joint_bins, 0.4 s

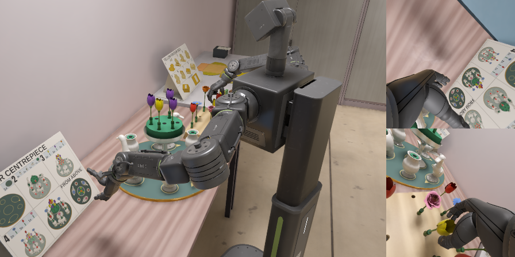R joints 93 66 -113 82 126 -43 -56, 542 -351 127, 0 0 -100, 61 79 0, 40, tips 13 12 105, 20 65 106, 5 65 105, -9 34 56, -18 33 50. L joints 83 119 -108 122 61 -29 -153, 359 542 166, 96 17 -22, 21 3 98, 81, tips 13 12 103, 17 -91 104, 4 -92 105, -11 -92 102, -23 -90 84. Torso joints 752. Base. Camera -456 1015 864, 57 -67 -48, -75 -66 3

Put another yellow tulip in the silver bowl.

126 128 129 128 128 129 128 82 128 133 128 128 122 128 128 123 128 128 128 128 128 128 128 128 128 128 128 128 128 128 255 128 128 128 128 128 128 128 128 128 128 128 128 128 128 128 128 128 128 128
